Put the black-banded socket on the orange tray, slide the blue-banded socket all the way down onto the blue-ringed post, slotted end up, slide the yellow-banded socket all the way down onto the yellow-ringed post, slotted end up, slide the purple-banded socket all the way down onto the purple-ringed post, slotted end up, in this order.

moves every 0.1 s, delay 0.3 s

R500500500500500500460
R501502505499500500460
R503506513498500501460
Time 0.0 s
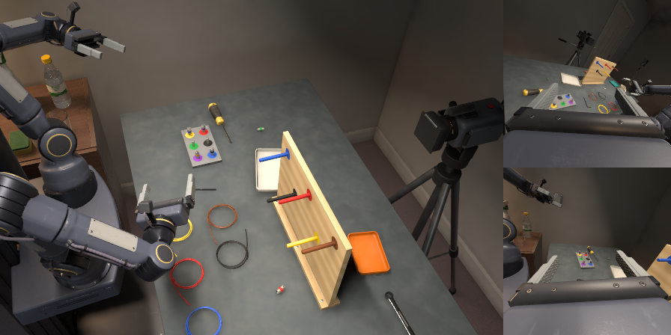C549 R452718430500507600595469502110e393663370 L398700540591512460468461414110e318667495

R506512524497499502500
R510519535495499503460
R513523543492499504460
R514525546490500505464
R514526548489500505500
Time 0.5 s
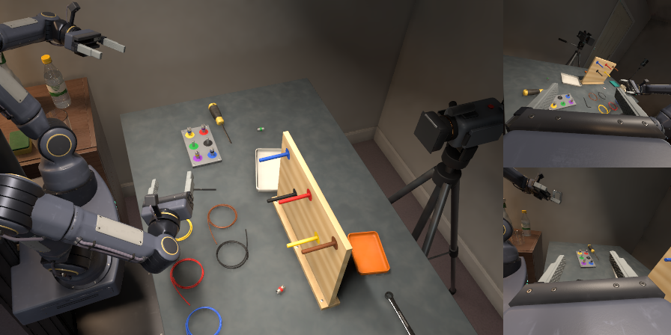C549 R454722437499510599595470504077e396663369 L398700540591512460468461414110e318667495

R513526547488499506500
R513525546487499506500
R513526547487500506500
R513525546487500506500
R513525546488499506500
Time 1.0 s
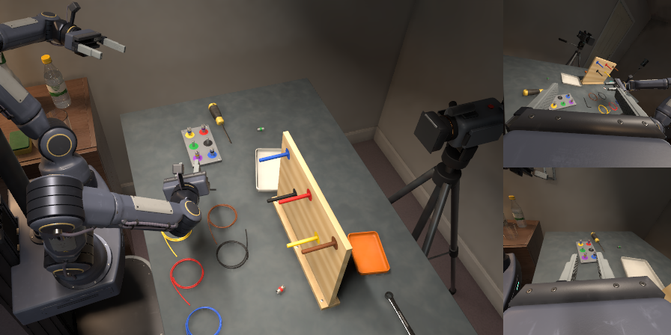C549 R461736462494529596598482511035e414666372 L398700540591512460468461414110e318667495

R513524546489499505500 L499499499
R513524546490500504500
R512525544491500504500
R511526541493500503500
R508524533496500502500
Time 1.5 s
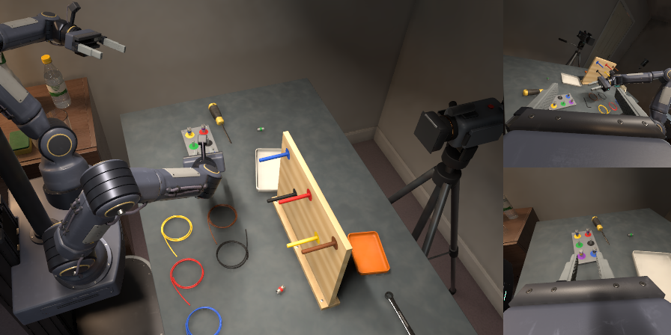C549 R468749486488548587599495516035e435671385 L398700540591512460468461414110e318667495

R505521525
R502516515
R500511509
R500506503
R500502500
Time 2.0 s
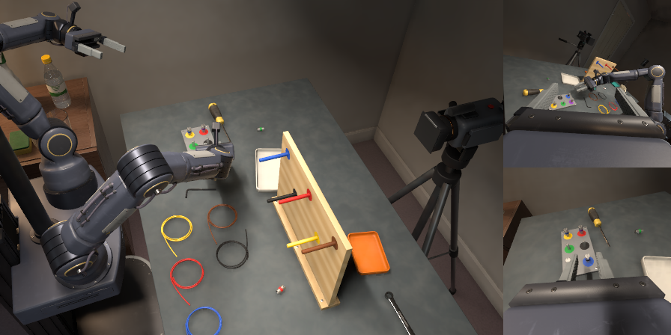C549 R472761504486554583599501517035e447680404 L398700540591512460468461414110e318667495

hold
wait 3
R499498499
R499498498
hold
hold
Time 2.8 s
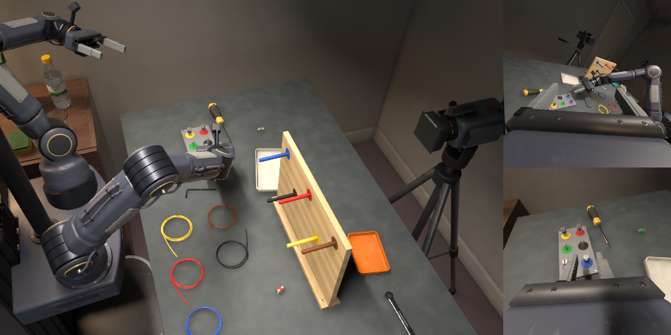C549 R472764506486554583599500516035e449682406 L398700540591512460468461414110e318667495

R499499499
hold
R497504502
R495512507
R495517510
R496517510
R497514508
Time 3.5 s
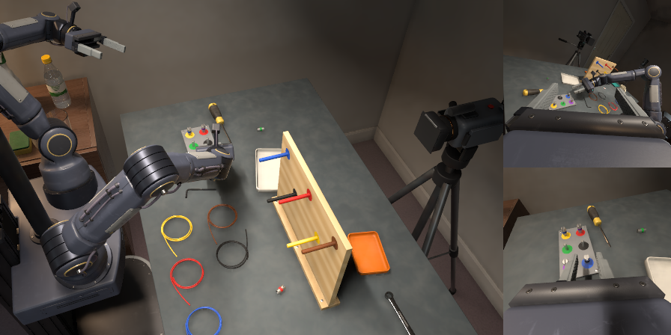C549 R471765507486554583599500517035e449682406 L398700540591512460468461414110e318667495

R498512506
R498508503
hold
hold
hold
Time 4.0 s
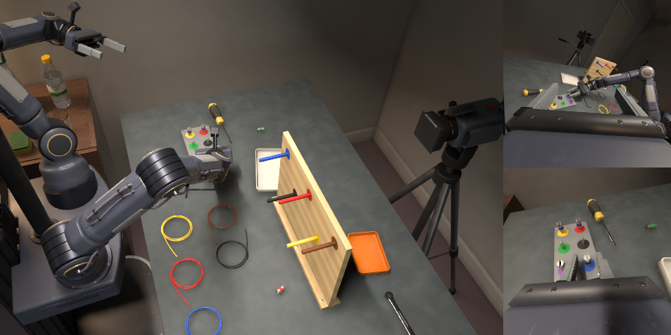C549 R470773511486554583599500516035e454688410 L398700540591512460468461414110e318667495

R500499500500500500466
hold
R499499499
hold
hold
hold
